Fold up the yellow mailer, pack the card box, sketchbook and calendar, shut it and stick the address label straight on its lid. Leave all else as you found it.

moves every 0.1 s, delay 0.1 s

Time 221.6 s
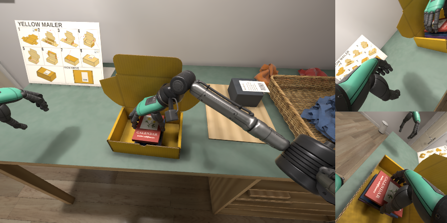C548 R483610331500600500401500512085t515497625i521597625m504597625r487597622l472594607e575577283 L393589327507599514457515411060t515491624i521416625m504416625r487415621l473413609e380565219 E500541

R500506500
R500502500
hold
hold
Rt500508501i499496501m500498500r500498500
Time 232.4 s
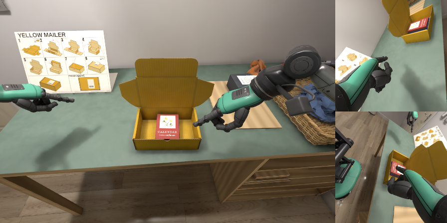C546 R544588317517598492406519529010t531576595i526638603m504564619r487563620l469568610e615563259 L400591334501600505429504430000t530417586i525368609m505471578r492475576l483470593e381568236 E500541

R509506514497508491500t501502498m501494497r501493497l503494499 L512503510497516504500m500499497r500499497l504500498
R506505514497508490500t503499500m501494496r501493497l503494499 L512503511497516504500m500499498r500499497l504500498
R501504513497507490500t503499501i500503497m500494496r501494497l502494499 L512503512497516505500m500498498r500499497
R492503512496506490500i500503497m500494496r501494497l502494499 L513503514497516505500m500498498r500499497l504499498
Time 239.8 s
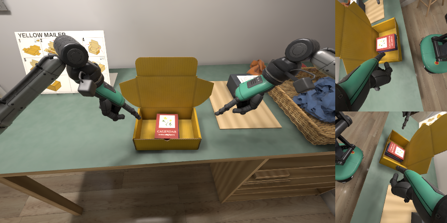C546 R569593336526596494406526523000t530583585i526639602m505540564r490538559l485530575e618550263 L454589325460589478423454456000t530417586i527356596m505460564r490462558l487470580e398567273 E500541

R519509546502496508500i500502497 L532499506495499507500e524480530
R509509551502497506500 L531501506495499508500e526479528
R496508550502498505500 L530506505496499507500e525480523
R484507545501499504500i501502497 L527513505497499506500e523483518
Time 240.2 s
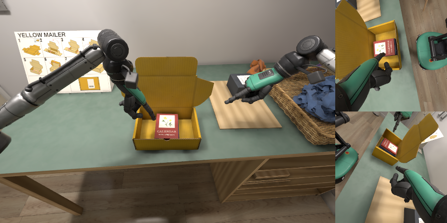C547 R578597354513599497402513518000t530583585i526638603m505540564r490538559l485530575e610553273 L468588326449581470430441459000t530417586i527356596m505460564r490462558l487470580e409558286 E500541

R468504531501499502500 L518521504e515488512
R454501515 L509527504499500501500e506499504
R462498504i500503497 L503521502e502504500
R483498500501500500500
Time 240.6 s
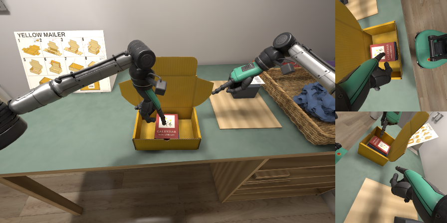C547 R566600367509600498402509516000t530583585i526638604m505540564r490538559l485530575e596553286 L476596328444576467435435461000t530417586i527356596m505460564r490462558l487470580e416553292 E500541

L500501499501500499500
Ri500502497 L501500499
Ri500502497
hold
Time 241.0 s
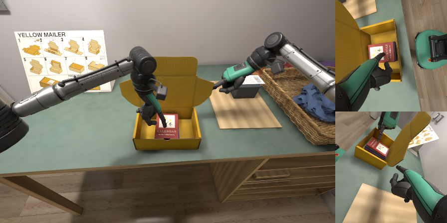C547 R562599368509600499402509516000t530583585i526640601m505540564r490538559l485530575e596554286 L476598329445576467434436461000t530417586i527356596m505460564r490462558l487470580e416554292 E500541

R499499500i500502497
R498499500 L500499499
hold
R500500500i501502497
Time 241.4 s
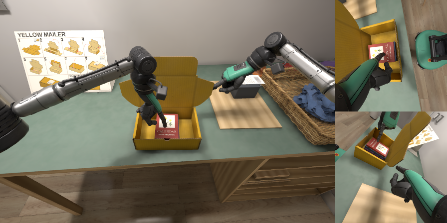C547 R562599368509600499402509516000t530583585i526639602m505540564r490538559l485530575e596554286 L477598328445577467434436461000t530417586i527356596m505460564r490462558l487470580e416554291 E500541

hold
hold
Ri500503497 L500505499
L500510499
L500512500
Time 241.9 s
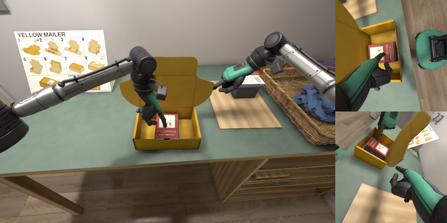C547 R562599368509600499402509516000t530583585i527639602m505540564r490538559l485530575e596554286 L477599328445577467434436461000t530417586i527356596m505460564r490462558l487470580e416554291 E500541

R500500501i500502497 L500512500
Ri500502497 L500513499
L500512500
R499500500i500502497 L499510499i499501501
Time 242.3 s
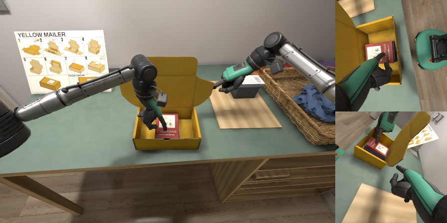C547 R562599368509600499402509516000t530583585i526641601m505540564r490538559l485530575e595554286 L477604328445577468434436461000t530417586i527356596m505460564r490462558l487470580e416556291 E500541

hold
hold
Ri500502497
hold
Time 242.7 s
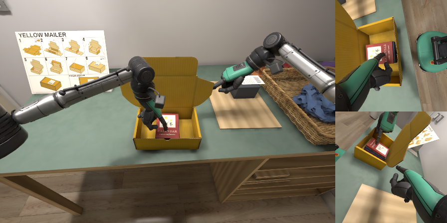C546 R562599368509600499402509516000t530583585i526640601m505540564r490538559l485530575e596554287 L477605329448580469432439460000t530417586i527357597m505460564r490462558l487470580e415557290 E500541

hold
R501500502i501502497
L499507500
R501501502 Li501500500
R501501501i500502497
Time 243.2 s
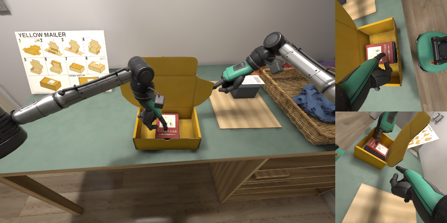C546 R562599368509600499402509516000t530583585i526639602m505540564r490538559l485530575e595554287 L477605329448580469431440460000t530417586i527357597m505460564r490462558l487470580e414557290 E500541

Li501499499
Li500499499
R502501495i500503497
R503500484500502500500
R503500477500504500500 Li499499499
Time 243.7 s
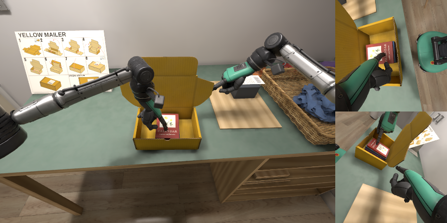C546 R562599366509600499402509517000t530583585i526640602m505540564r490538559l485530575e597554286 L477605329448580469431440460000t530417586i527356597m505460564r490462558l487470580e414557290 E500541

R501500474499504500500i500502497 Li498499499
R496501474499504500500i501502497
R491501475499505500500i502502497 Li498499498
R486501477499505501500i505502497 Li499498497
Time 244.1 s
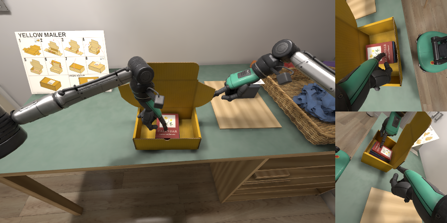C546 R561599355509600499403509524000t530583585i524640601m505540564r490538559l485530575e607556276 L477605329448580469431440460000t530417586i527356597m505460564r490462558l487470580e414557290 E500541

R481500480499505501500i506502498
R477499484500506501500 Li499498498
R474499488500507501500i506502498e504498495
R473499492499509500500 Li499499499
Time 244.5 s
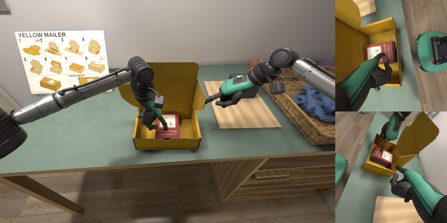C546 R553599347508600498406509534000t530583585i526638603m505540564r490538559l485530575e612557270 L477605329448580469431439460000t530417586i527356596m505460564r490462558l487470580e414557290 E500541

R472499497499510500500 Li499500500
R472500502500511501500 Li499501501
R473500508500513501500i499502497 Li499502502
R476501515500513500500i496503497 Li500503503
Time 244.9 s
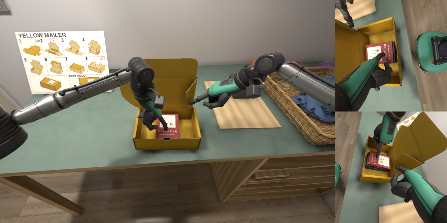C546 R542599346508600496413509549000t530583585i530638604m505540564r490538559l485530575e611557271 L477605329448580469431439460000t530417586i526356596m505460564r490462558l487470580e414557290 E500541

R481502521500511500500i495503497 Li500503504
R488502519500508500500i495502497 Li501503504
R495501511i495502497
hold
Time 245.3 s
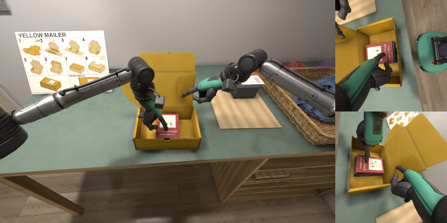C546 R535599352507600495421509560000t530583585i526638603m505540564r490538559l485530575e605559277 L477605329448580469431440460000t530417586i527356596m505460564r490462558l487470580e414557290 E500541

Ri496505495 Li500504504
Ri497506494 Li499504504
R505501495500498500500
R514501481500493500500i499505495 Li499504505
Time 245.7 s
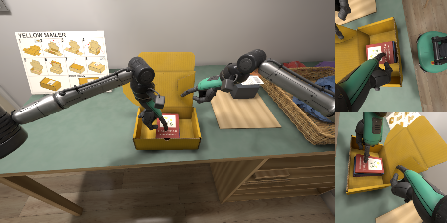C546 R535599352507600495420509560000t530583585i525641600m505540564r490538559l485530575e604559277 L477605329448580469431440459000t530417586i527356596m505460564r490462558l487470580e414557290 E500541

R525500476500489500500i501502497 Li498504505
R533500483500486500500i503502497 Li498505505
R538501495500485500500i504502497 Li498504504
R540501506499488500500i503502497 Li498503503
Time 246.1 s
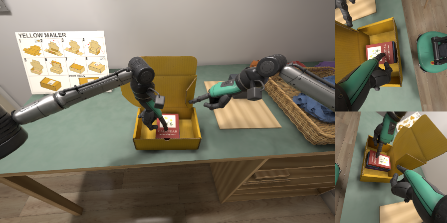C546 R546599344508600497411508545000t530583585i526643598m505540564r490538559l485530575e612557270 L477605329448580469431440460000t530417586i526356597m505460564r490462558l487470580e414557290 E500541

R531501509499492500500i501502497 L497503500i499503504
R515501505i499502497 L497496500
Ri499502497 L498489500i500504504
L499484499i501501501
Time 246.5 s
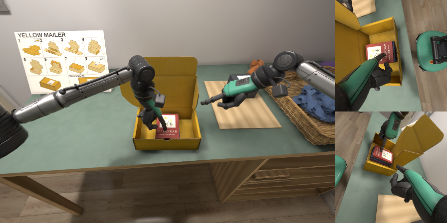C546 R556599346507600497407508536000t530583585i528642599m505540564r490538559l485530575e614556267 L477604329447579468432438460000t530417586i526357598m505460564r490462558l487470580e415557290 E500541

R498497493499501497500 L493475499500501500500i501498498
R496493483497503493500i500502497e505491498 L481464499502504496500i501497497
R494490476496504491500 L467465500504507492500
R493490473495504490500 L455477501505508490500i500499498
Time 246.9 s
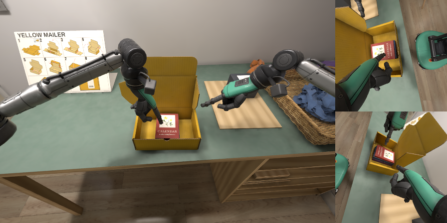C547 R555597341514599494409515539000t530583585i527642599m505540564r490538559l485530575e614554266 L471591328448580472429441462000t530417586i527357598m505460564r490462558l487470580e411553289 E500541

R492490474495503490500i500502497 L448490503504508489500i500500499
R491491476495503490500 L446499505504508488500
R488492480495504490500 L446504505504507488500
R484493484495503490500i500502497 L446506505504507489500e468492462
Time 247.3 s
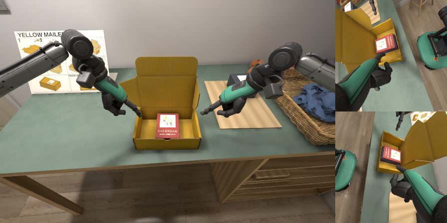C547 R553593330528595487415531542000t530583585i527641600m505540564r490538559l485530575e616551266 L450588330460590484416457468000t530417586i527357597m505460564r490462558l487470580e393551276 E500541

R478493490495502490500 L446506507504508489500
R472495496494502490500 L447507509504507488500
R469497501494502490500i500502497 L453508518503506489500
R467498504495501491500 L464509532503505490500
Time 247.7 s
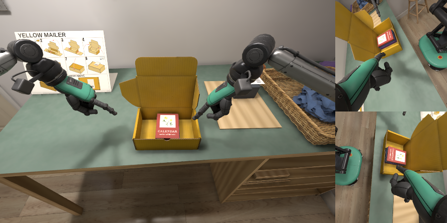C546 R543590326541589478422547542000t530583585i526640601m505540564r490538559l485530575e608552276 L427591334476597493407475475000t530417586i527357597m505460564r490462558l487470580e381548261 E500541

R467499505495501492500 L477510543502504492500
R468500505495501492500i500502497 L488510550502503494500
R470505505496501492500 L501509550502502495500
R472512505497501493500 L513508546502502496500
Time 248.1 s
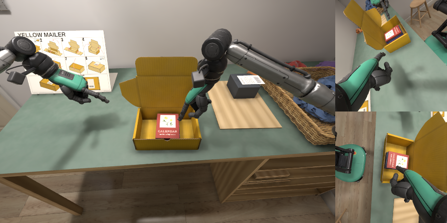C547 R529590328552580471430559539000t530583585i526640602m505540564r490538559l485530575e593553288 L419596353488599497403488480000t530417586i527357597m505460564r490462558l487470580e387552268 E500541

R479519505498500496500i501502497 L528505535501502498500
R488526504 L543502519501501500500e523499520
R496523502500500500500 L541499507
R499511500i500502497 L522498501501500500500
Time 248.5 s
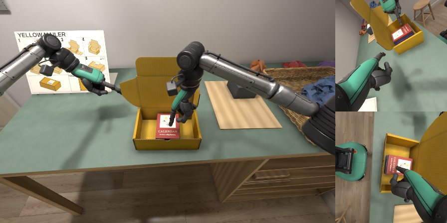C547 R522599330556576469433564537000t530583585i526639603m505540564r490538559l485530575e582555293 L432598365491600498402491482000t530417586i527357597m505460564r490462558l487470580e401553282 E500541

hold
hold
Ri500503497
hold
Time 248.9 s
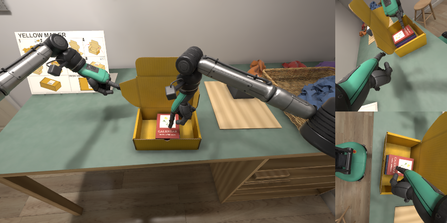C546 R521601330556577469433564538000t530583585i526638603m505540564r490538559l485530575e582556293 L435598366492600498402491481000t530417586i527357597m505460564r490462558l487470580e402553283 E500541

L501499500
R501499499i500502497 L502499500
Ri500502497
hold
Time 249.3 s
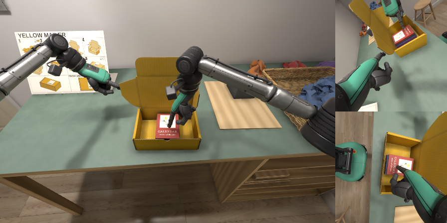C546 R521600330556577469433564538000t530583585i526641600m505540564r490538559l485530575e582556293 L435598366492600498402491481000t530417586i527357597m505460564r490462558l487470580e402553283 E500541

Ri500502497
hold
R500501500
R500505500i501502497
R500510500
R500512500
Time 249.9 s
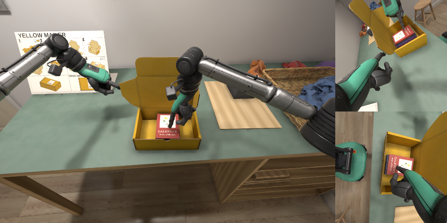C546 R522601330556577469433564538000t530583585i526640602m505540564r490538559l485530575e582556293 L436598366492600498402491481000t530417586i527357597m505460564r490462558l487470580e402553283 E500541

R500512500i500502497
R500512499
R500512499
R501510499i500503497
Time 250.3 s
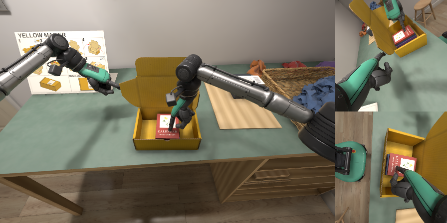C546 R521606330556577469433564538000t530583585i526639603m505540564r490538559l485530575e582558292 L436598366492600498402491481000t530417586i527357597m505460564r490462558l487470580e402553283 E500541

R501509499i500503497
Ri501502497e497498503
Ri502502497
Ri502502497
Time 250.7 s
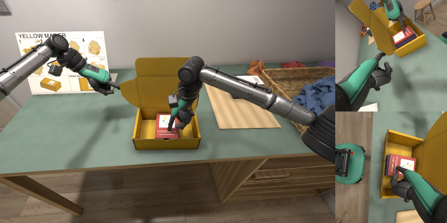C546 R521607330553580471431561539000t530583585i526639603m505540564r490538559l485530575e583558292 L435597366491600499402491481000t530417586i527357597m505460564r490462558l487470580e401553284 E500541

Ri502503497 L499500499
Ri502505494 L498500490500498500500
L497500480500497500500
Ri501505494 L499500474500497500500
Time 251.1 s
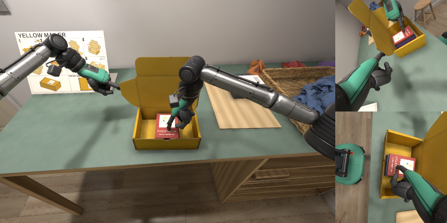C546 R521607330553580471430560539000t530583585i527639602m505540564r490538559l485530575e583558292 L435597364491600499402491480000t530417586i527357597m505460564r490462558l487470580e399554282 E500541

Ri500505494 L503501474500496500500i500500501
Ri499505494 L508501475499495499500i500502503
Ri499504495 L512500477499495499500i502502503
Ri498500500 L517500480499495499500i505500500
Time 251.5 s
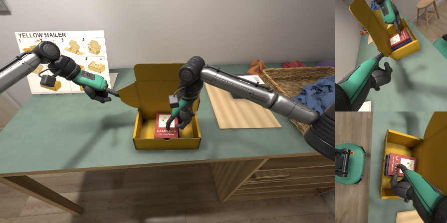C546 R521607330553580471431561539000t530583585i527643596m505540564r490538559l485530575e584558292 L437597353491600498404491474000t530417586i524358598m505460564r490462558l487470580e390555272 E500541

Ri498498503 L522500482499495500500i508497496
Ri499498503 L525499486500494500500e495497495
Ri500498503 L527499490500492499500i508496495
L528498495500490499500i507494493
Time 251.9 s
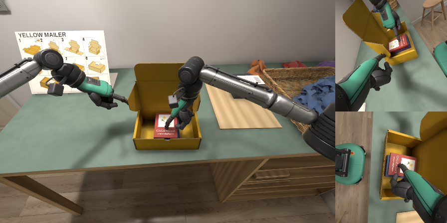C546 R521607330553579470431561539000t530583585i526645594m505540564r490538559l485530575e584558292 L445597345491600497407491464000t530417586i526360600m505460564r490462558l487470580e386554267 E500541

Ri501498503 L528499499500489500500i505494492
Ri502498503 L527499505500488500500i500495493
L526500512500488499500i494497496
Ri502498503 L521502518500489500500i493497496
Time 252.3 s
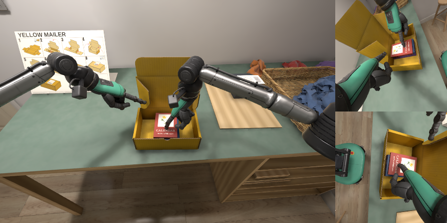C546 R521607330553579470431561539000t530583585i527646594m505540564r490538559l485530575e583558292 L456596344492600496414491449000t530417586i532356597m505460564r490462558l487470580e388555269 E500541

Ri502497504 L515502521500490500500i493497496
Ri501495506 L508502515500494500500i493497496
hold
Ri500495506 Li497497496
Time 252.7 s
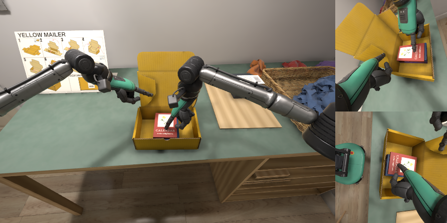C546 R521607330553579470431561539000t530583585i528646594m505540564r490538559l485530575e583558292 L463597350493600494422491438000t530417586i525356597m505460564r490462558l487470580e393557275 E500541

Ri499495506 Li500497496
Ri499495506 L498500500500500500500i502498497
L491500487500504500500i505498497
L481500475500509500500i505498497
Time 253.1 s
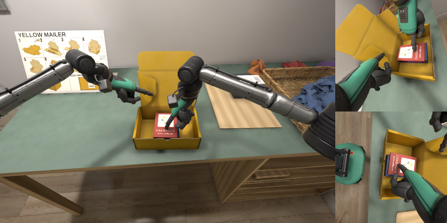C546 R521607330553579470431561539000t530583585i527645595m505540564r490538559l485530575e583558292 L463597350493600495422491438000t530417586i525355596m505460564r490462558l487470580e393557274 E500541

L471500478500513500500i504499497
L464500488500515500500i500499499
Ri499495505 L461501500499513500500i496501501
R503504500 L462501508499510501500i495504505
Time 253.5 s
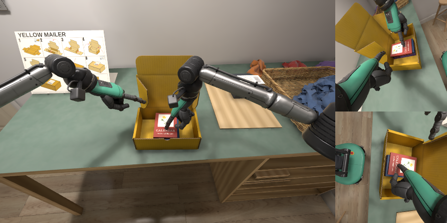C546 R521607330553579470431561539000t530583585i527645595m505540564r490538559l485530575e583558292 L452597342492600497412492453000t530417586i531353592m505460564r490462558l487470580e386555266 E500541

R503498500i500495506 L476501507499506501500i497503504
R503491499i500495505 Li499502502
R502485499i500496504
R502480498i500500501 L499499498
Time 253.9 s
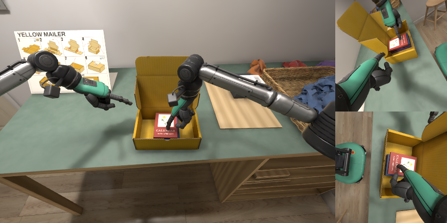C547 R522605329555578469432563538000t530583585i527641599m505540564r490538559l485530575e583557292 L442597343492600497408491462000t530417586i526356596m505460564r490462558l487470580e385554264 E500541

R511471494501499502500i500501499 L491500493500500501500
R524465491503497506500i500502498 L482500488499501502500e490491487
R536471491505495509500i500502497 L478500485499501502500
R545481493505494511500i500502497 L477499485499501502500
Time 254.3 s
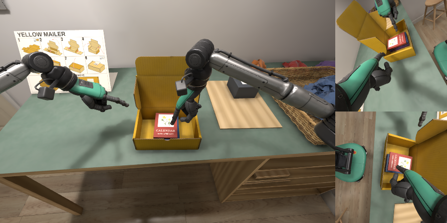C547 R526594328553580472429560538000t530583585i526640601m505540564r490538559l485530575e589554290 L438597341490599496408490462000t530417586i526357597m505460564r490462558l487470580e383552261 E500541

R550493496505494511500 L478500485499502502500
R551501499505494511500 L478499486499502502500
R551505500504494512500 L477500485499501503500
R549504500505494513500i500502497e535488454 L477500485499501503500
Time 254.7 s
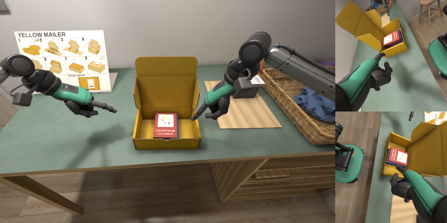C547 R543590327542589482418546536000t530583585i526640601m505540564r490538559l485530575e609552275 L429597335488599496407487464000t530417586i526357597m505460564r490462558l487470580e378548254 E500541

R542501499506498513500 L477499485498501502500
R533498498506502514500 L477499485498501502500
R519494498506506514500i500502497 L477500486499501502500
R507491498506510513500 L477500486499502502500
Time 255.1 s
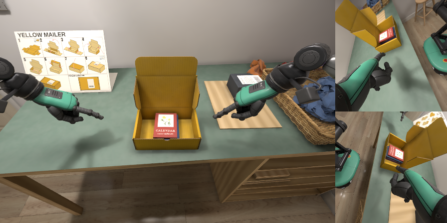C547 R564591327521597493409523535000t530583585i526639602m505540564r490538559l485530575e622547256 L418597328484599494407483466000t530417586i526357597m505460564r490462558l487470580e375544246 E500541

R500490497505512512500 L477500486499502502500
R498490496505512511500i501502497 L479500487499501502500
R498494497503507507500 L487500492499500502500
R499498499501502503500
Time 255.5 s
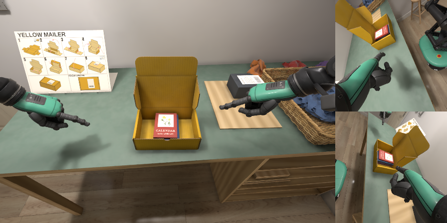C547 R565587326503600499414503551000t530583585i526638603m505540564r490538559l485530575e627540244 L408597322481598494407480468000t530417586i526357597m505460564r490462558l487470580e373539240 E500541

Ri500503497 L500500500
hold
hold
Ri500502497
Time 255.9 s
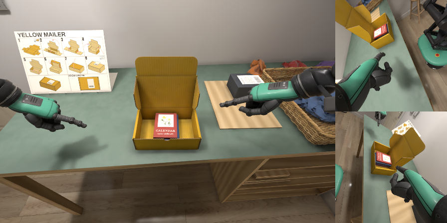C547 R564587326500600500415500552000t530583585i526640601m505540564r490538559l485530575e627539242 L407597321480598493407479468000t530417586i526357597m505460564r490462558l487470580e373538239 E500541

R500500499i500502497 L500500499
R499500499
Ri500502497
L499500500
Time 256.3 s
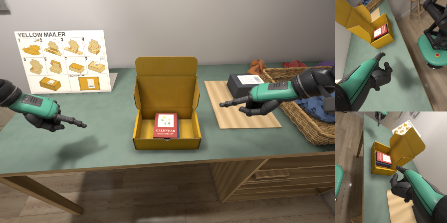C547 R564587325500600500415500552000t530583585i526640601m505540564r490538559l485530575e627539242 L407597321480598493408479468000t530417586i526357597m505460564r490462558l487470580e373538239 E500541

hold
Ri501502497
B499502495
B495508481
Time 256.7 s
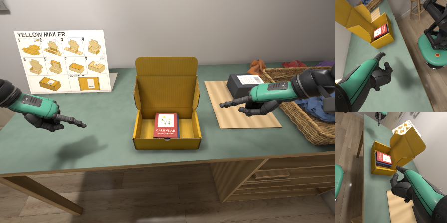C547 R564587325500600500415500552000t530583585i526639602m505540564r490538559l485530575e627539242 L407597321480598493408479468000t530417586i526357597m505460564r490462558l487470580e373538239 E500541

Ri500502497 B491516463
B489521452
B489521452
Ri500503497 B491517461
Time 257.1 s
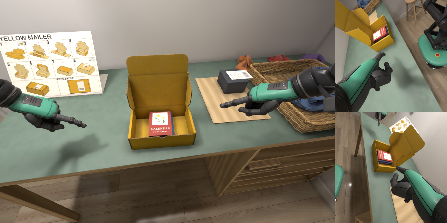C547 R564587325500600500415500552000t530583585i526639603m505540564r490538559l485530575e627539242 L406597321480598493408479468000t530417586i526357597m505460564r490462558l487470580e372538239 E500541

B495509478
hold
Ri500502497
Ri500502497
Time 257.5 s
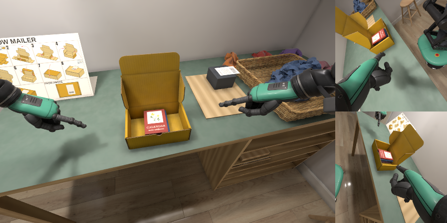C546 R564586326500600500415500552000t530583585i526641600m505540564r490538559l485530575e628539243 L407597321480598493407479468000t530417586i526357597m505460564r490462558l487470580e374538240 E500541

hold
Ri501502497
hold
hold
